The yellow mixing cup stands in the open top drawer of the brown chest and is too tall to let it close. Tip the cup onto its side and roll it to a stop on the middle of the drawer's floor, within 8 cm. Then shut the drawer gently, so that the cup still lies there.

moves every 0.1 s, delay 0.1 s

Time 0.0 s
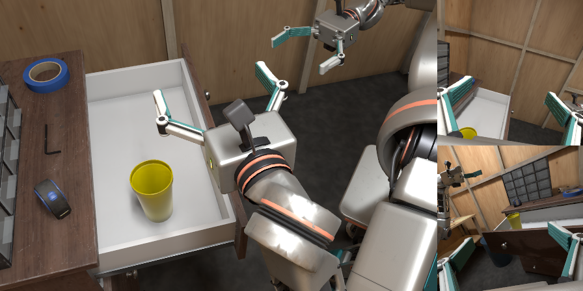C551 R542647439423507436437510577144e639664548 L492594357466507594594495534144e545665274

hold
L495502498499498499500
L486506495498494497500
L475512492496489494500
L465518489494484492500
L460523489493481490500
L459526491492479489500
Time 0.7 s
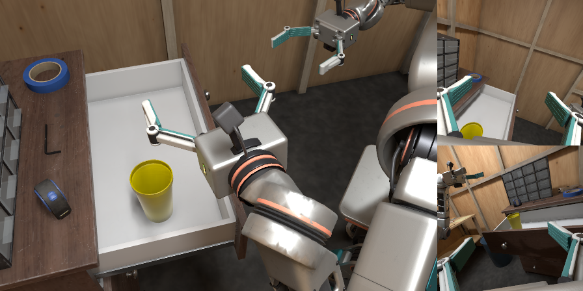C551 R542647439423507436437510577144e639664548 L486597355459512590590492542144e546663273

L461528496492478488500
L464529500491478488500
L468530506491478488500
L471532510491478489500
L475535515491478489500
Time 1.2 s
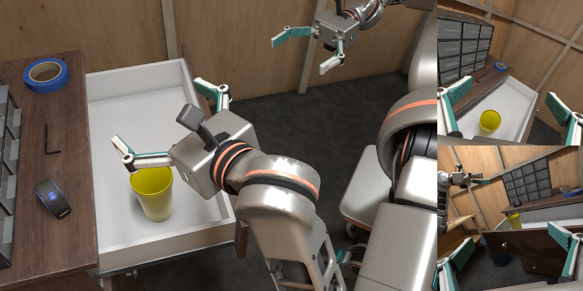C551 R542648439423507436437510577144e639664548 L471607354439529573573486567144e547655269

L479538520491478489500
L484541523492478489500
L489544526492478489500
L495548527492478489500
L500552528491478489500
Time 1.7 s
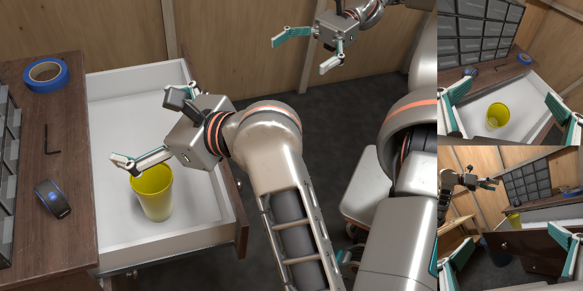C551 R542648439423507436437510577144e639664548 L463622361426547549548485586144e541639267

L506556525491478489500
L511559521492478489500
L517561515492478488500
L522561510492479488500e463437546
L524557504492480489500
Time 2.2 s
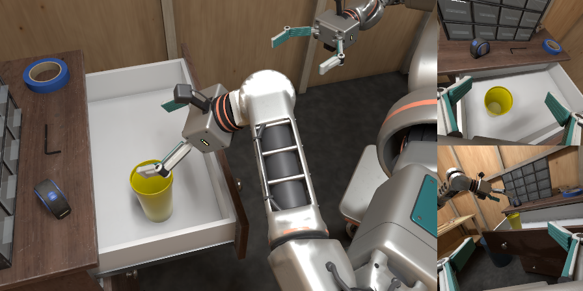C551 R542648439423507437437510577144e639664548 L465644371424562520518491598144e529610275

L524549500493483490500
L520538497495486492500
L516527495496490494500
L511517496
L506509497
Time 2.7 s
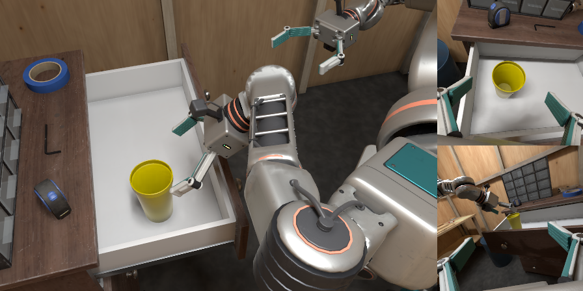C551 R542648439423507437437510577144e639664548 L473662371430572498495499600144e518595291

hold
hold
hold
L493510500500499499480
L486520501
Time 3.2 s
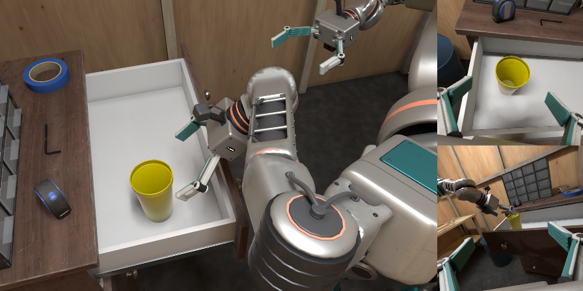C551 R542647439423507436437510577144e639664548 L475665371432573495493500600144e517595292

L476534500
L470542500
L470542499
L473537498
L480529498
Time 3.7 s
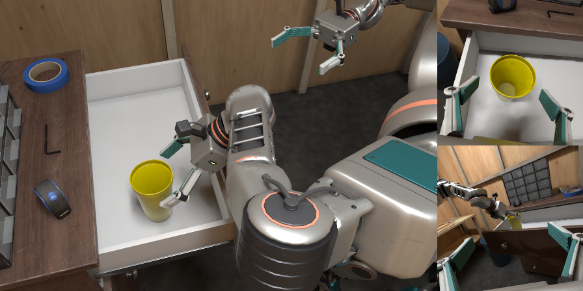C551 R542648439423507436437510577144e639664548 L465678371433574494492501600124e513599296

L485520499
L491512499
hold
hold
hold
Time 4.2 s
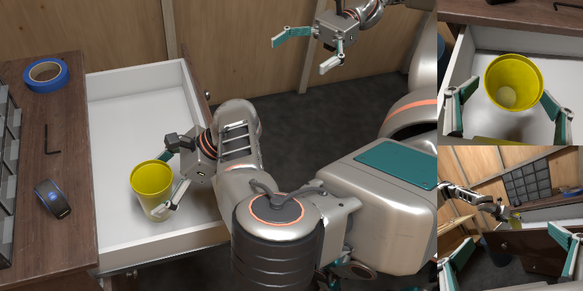C551 R542647439423507436437510577144e639664548 L460684370432573494492500600124e511602297

hold
L500500500500500500460
L500500500500500500460
L500500500500500500460
L500500500500500500460
L500500500500500500477
hold
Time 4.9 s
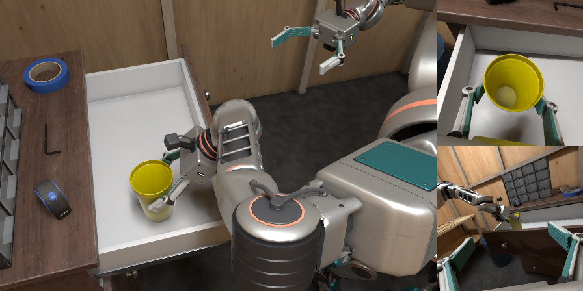C551 R542648439423507436437510577144e639664548 L460685370432573494492500600086e511602297

hold
hold
L497499500500500496492
L494498500501501492500
L490497501501501486500
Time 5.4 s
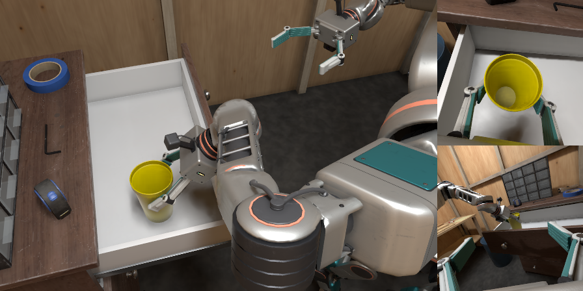C551 R542648439423507436437510577144e639664548 L460684370433574494492500600084e511602297

L487496502502501481504
L486496504502500478500e499497503
L483497506503500477500
L476500509503500478500
L468503510503500481500
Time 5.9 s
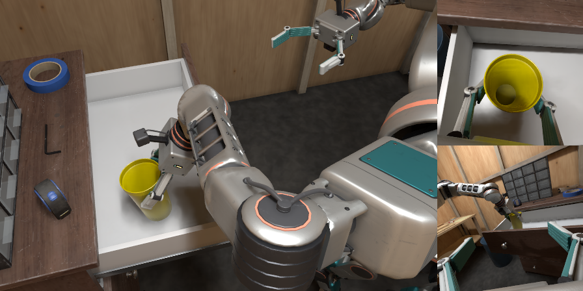C551 R542647439423507436437510577144e639664548 L455683371452588495492501600084e511601297

L461508511
L458515511501500496500
L463525509501500505500
L469534506500500511500e489518513
L479537503500500512500
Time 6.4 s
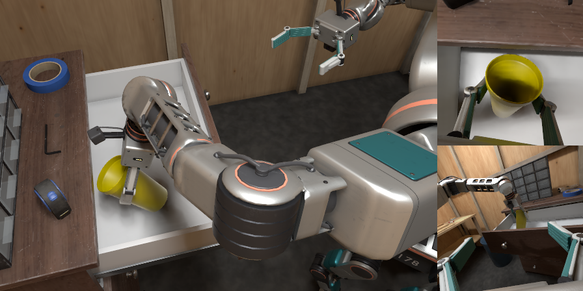C551 R542648439423507437437510577144e639664548 L442686375467594497492501600084e506600308

L486536501500500511500
L492531501
L495526500500501505500
L496519500
L497514499
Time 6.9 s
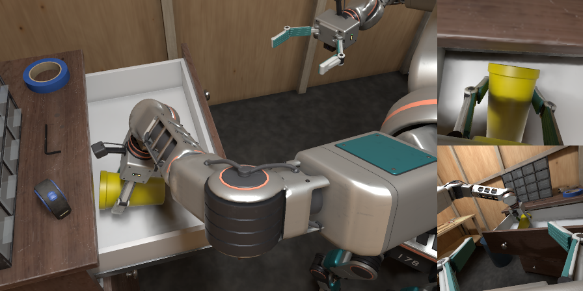C551 R542647439423507436437510577144e639664548 L435700376456590497493500600083e503607311

L498508500
hold
hold
hold
hold
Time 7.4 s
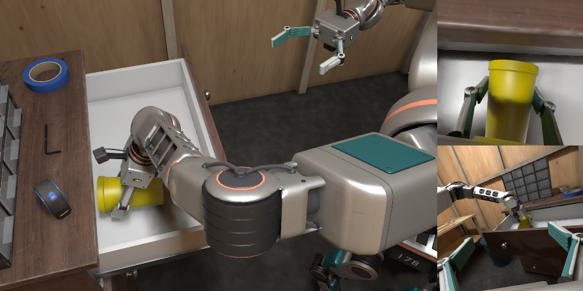C551 R542647439423507436437510577144e639664548 L435702376455589497493500600083e502608311

L499500500499500500540
L500500500499499500540
L502501500499498501540
L505504501500496503540
L508510504500495504533
L510515508499494505500
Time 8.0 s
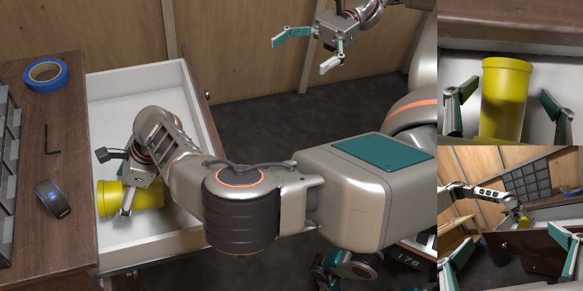C551 R542647439423507436437510577144e639664548 L435703376454589496490500600132e502608312

L507512519499497504500
L502502530499500503500
L499485542500504501500
L497470548500506500500e494488529
L498465548500506500500
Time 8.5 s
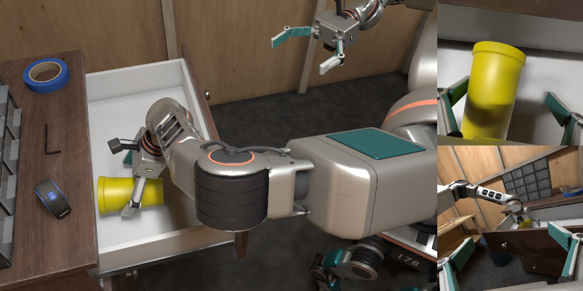C551 R542647439423507436437510577144e639664548 L437703388450587495490500599144e499607322

L499470544500506500500
L500487535
L500502526500504500500
L501508516
L500508508
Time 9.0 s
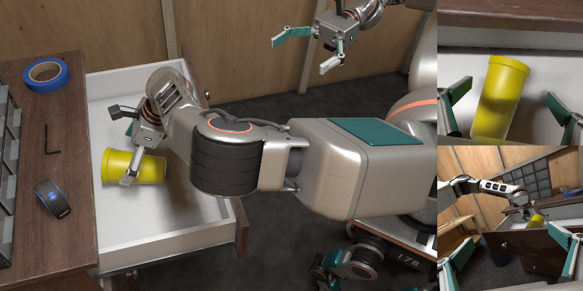C551 R542648439423507436437510577144e639664548 L437697400450587497495501600144e498604330

hold
L500501501
hold
hold
hold
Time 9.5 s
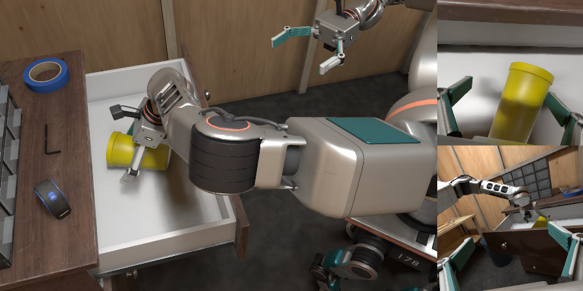C551 R542647439423507436437510577144e639664548 L437698402450587498496501600144e497605332

L504490501
L508479503
L520464505
L531455505500499500500
L543453504500498500500e511469489
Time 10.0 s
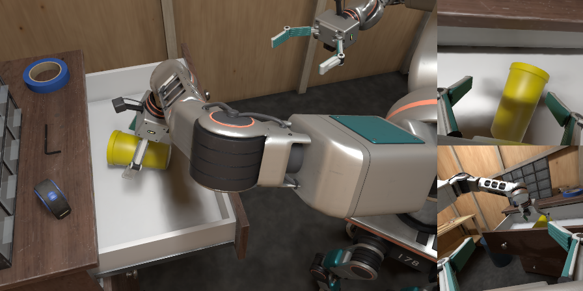C551 R542647439423507436437510577144e639664548 L440691403450586498497500600144e498602331

L552456502500497500500e511472490
L559462501500496500500
L563467500499495500500
L565473499499494501500
L568478499499494501500
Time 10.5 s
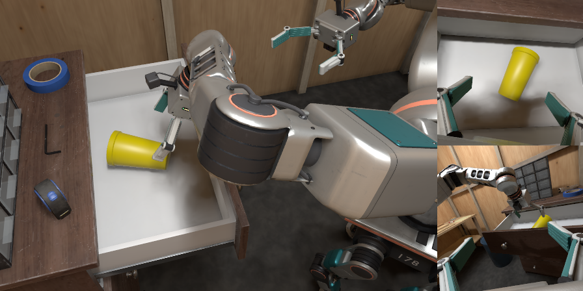C551 R542648439423507436437510577144e639664548 L461675404449586496492500600144e503591327

L569485499499493501500
L571490499499492501500e505481518
L571498499499492501500
L570505499499491501500e497497531
L565519499499492501500e490511537
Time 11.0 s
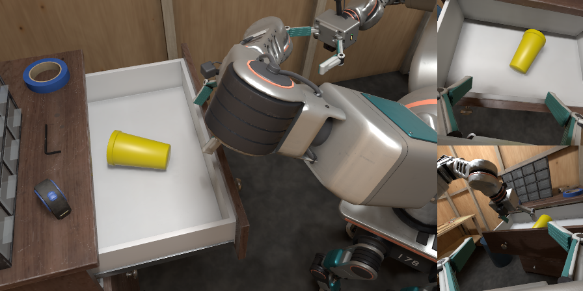C551 R542647439423507436437510577144e639664548 L488670403447584491483500599144e506582332

L557531499500492501500e480536536
L536540498e479545528
L516542497e482543516
L498535496
L492526496
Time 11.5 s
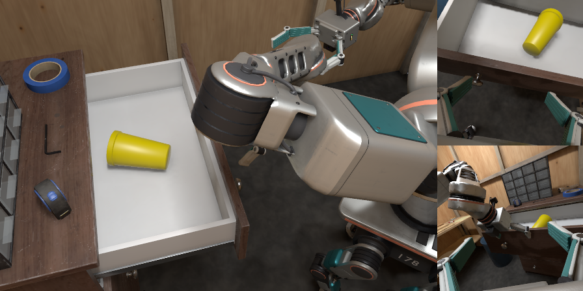C551 R542648439423507436437510577144e639664548 L504682402447584487475499597144e500592344

L492516497
hold
hold
hold
hold
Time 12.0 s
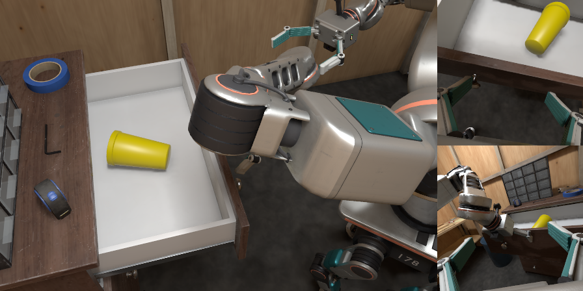C551 R542647439423507436437510577144e639664548 L502687401447584487475499597144e499597344

hold
hold
L496500499
L491500498
L487500496
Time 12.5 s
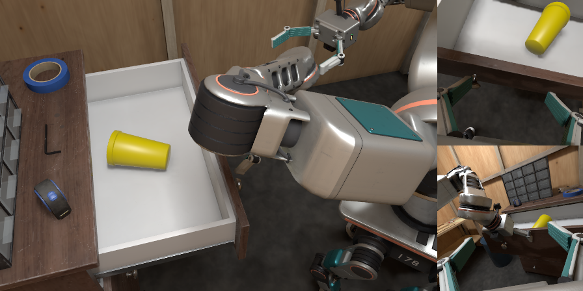C551 R542648439423507436437510577144e639664548 L502687401447584487475499597144e499597343

L483500495
L478500494
L471500492
L458499489
L448499487
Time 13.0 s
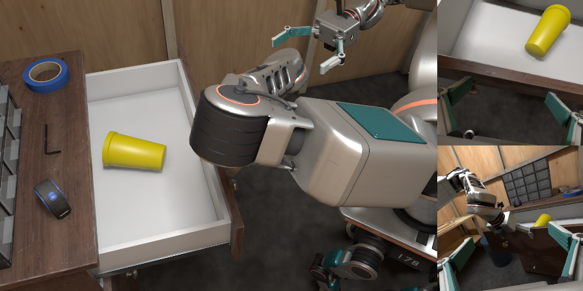C551 R542647440423507436437510577144e639664548 L495688399448584487475499597144e499597338

L439499484e504508465
L432499483e504510465
L427499481e504512468
L425499481
L425499481
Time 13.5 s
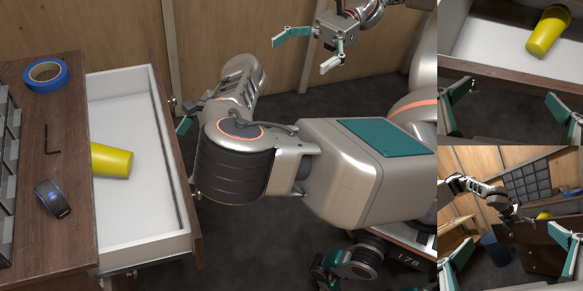C551 R542647439423507436437510577144e639664548 L472688393448585487475500597144e500600326

L425499481
L424499481
L425499481
L429499482
L436499484e498510500
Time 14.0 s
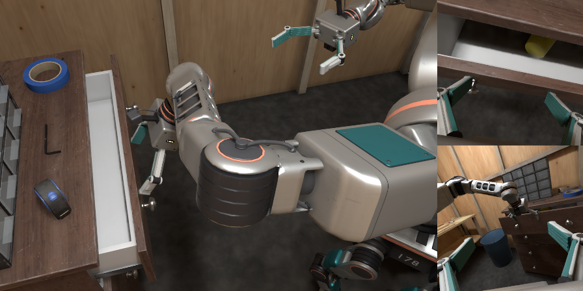C551 R542647439423507436437510577144e639664548 L442688386449585486475500597144e501604319

L446499487e497511502
L455499489
L465499492
L474499494
L483499497
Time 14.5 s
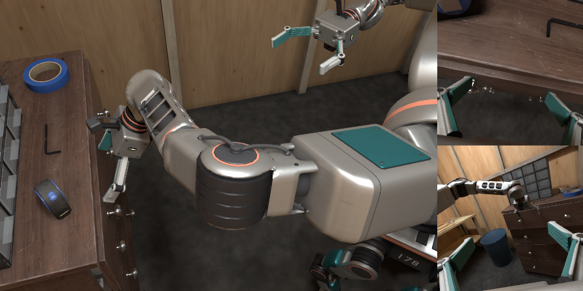C551 R542648439423507436437510577144e639664548 L427688382448585486475500597144e500606320

hold
hold
L496499500
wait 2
L495499500
L493499499
L491499499
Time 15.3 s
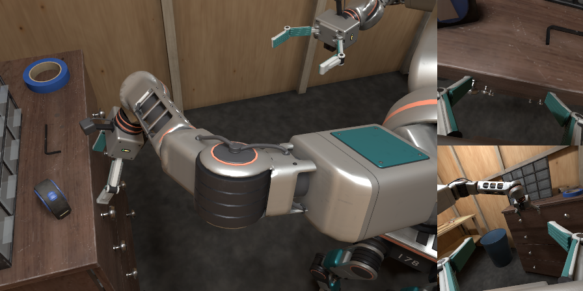C551 R542647439423507436437510577144e639664548 L425688381448584486475500597144e499607321

L490499499
L490499499
L491499499
L491499499
L489499498
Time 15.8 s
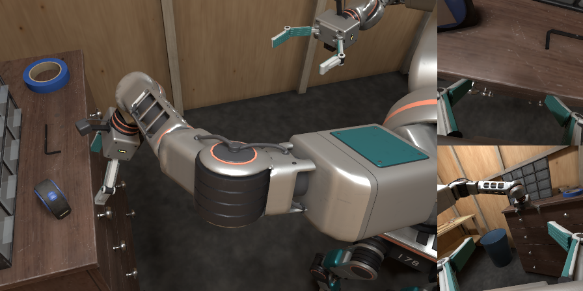C551 R542647439423507436437510577144e639664548 L423688381448584486475500597144e499607321

L488499498
L499501500500500500500
L499500500500500501500
hold
hold
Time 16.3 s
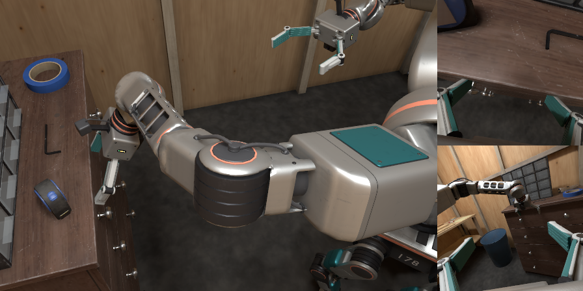C551 R542647439423507436437510577144e639664548 L423688381448584486475500597144e499607321

hold
hold
L508498503501500501500
L519497506
L534493510
L543488512500500500500
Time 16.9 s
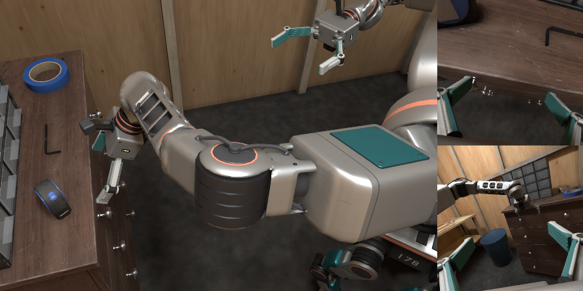C551 R542648439423507436437510577144e639664548 L426687382447584487475499597144e500607320

L547482513
L547478512
L541477511
L533480508e504488498
L521486505
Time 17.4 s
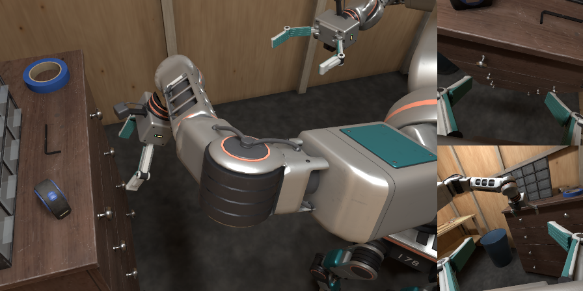C551 R542647439423507436437510577144e639664548 L443680386447584487475499597144e502600318

hold
hold
hold
hold
hold
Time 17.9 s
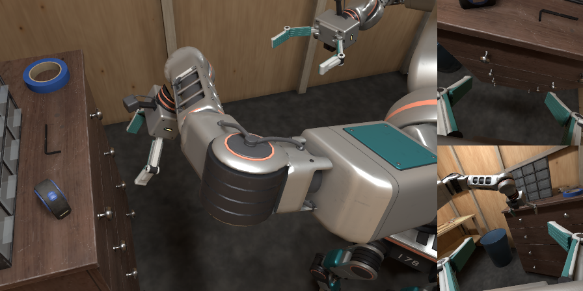C551 R542647439423507436437510577144e639664548 L447677387447584487475499597144e502598317

hold
hold
hold
hold
hold
